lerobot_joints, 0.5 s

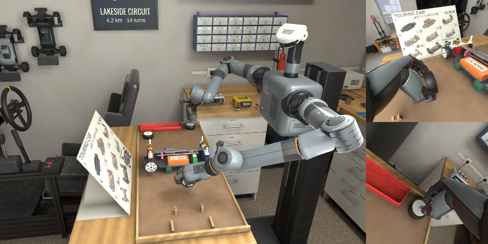R joints 61 84 -78 131 62 -103 151, 464 -339 73, 0 0 -100, 4 -100 0, 11, tips 17 33 123, 25 61 124, 6 60 124, -13 41 66. L joints 36 99 -64 123 47 -12 81, 550 280 83, 10 -49 -87, -100 -5 -8, 55, tips 16 -11 124, 27 -83 125, 6 -82 124, -13 -42 57. Torso joints 656. Base. Camera 670 1166 737, -10 -91 -41, -99 10 1
{"right_j1.pos": 61.3, "right_j2.pos": 84.5, "right_j3.pos": -78.0, "right_j4.pos": 131.3, "right_j5.pos": 62.3, "right_j6.pos": -103.2, "right_j7.pos": 150.5, "right_grip.pos": 11, "right_thumb_x.pos": 16.5, "right_thumb_y.pos": 33.2, "right_thumb_z.pos": 123.5, "right_index_x.pos": 24.7, "right_index_y.pos": 60.5, "right_index_z.pos": 124.3, "right_middle_x.pos": 5.6, "right_middle_y.pos": 60.2, "right_middle_z.pos": 124.2, "right_ring_x.pos": -13.1, "right_ring_y.pos": 40.5, "right_ring_z.pos": 66.5, "left_j1.pos": 35.8, "left_j2.pos": 99.0, "left_j3.pos": -64.5, "left_j4.pos": 122.7, "left_j5.pos": 47.1, "left_j6.pos": -11.7, "left_j7.pos": 80.7, "left_grip.pos": 57, "left_thumb_x.pos": 15.8, "left_thumb_y.pos": -11.0, "left_thumb_z.pos": 123.8, "left_index_x.pos": 26.9, "left_index_y.pos": -83.2, "left_index_z.pos": 124.9, "left_middle_x.pos": 5.6, "left_middle_y.pos": -82.0, "left_middle_z.pos": 124.5, "left_ring_x.pos": -13.5, "left_ring_y.pos": -42.3, "left_ring_z.pos": 56.9, "t1.pos": 655.9, "forward.pos": 0.0, "left.pos": 0.0, "turn_left.pos": 0.0}

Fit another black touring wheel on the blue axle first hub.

{"right_j1.pos": 61.2, "right_j2.pos": 84.4, "right_j3.pos": -78.1, "right_j4.pos": 131.4, "right_j5.pos": 62.1, "right_j6.pos": -103.2, "right_j7.pos": 150.6, "right_grip.pos": 12, "right_thumb_x.pos": 16.3, "right_thumb_y.pos": 32.7, "right_thumb_z.pos": 123.8, "right_index_x.pos": 24.7, "right_index_y.pos": 60.6, "right_index_z.pos": 124.3, "right_middle_x.pos": 5.6, "right_middle_y.pos": 60.3, "right_middle_z.pos": 124.1, "right_ring_x.pos": -13.1, "right_ring_y.pos": 40.6, "right_ring_z.pos": 65.7, "left_j1.pos": -5.4, "left_j2.pos": 95.6, "left_j3.pos": -32.8, "left_j4.pos": 133.6, "left_j5.pos": -9.4, "left_j6.pos": -18.3, "left_j7.pos": 122.8, "left_grip.pos": 42, "left_thumb_x.pos": 21.1, "left_thumb_y.pos": -54.2, "left_thumb_z.pos": 111.7, "left_index_x.pos": 24.9, "left_index_y.pos": -59.9, "left_index_z.pos": 121.0, "left_middle_x.pos": 5.6, "left_middle_y.pos": -59.2, "left_middle_z.pos": 118.4, "left_ring_x.pos": -13.3, "left_ring_y.pos": -41.9, "left_ring_z.pos": 57.1, "t1.pos": 657.0, "forward.pos": 0.0, "left.pos": 0.0, "turn_left.pos": 0.0}
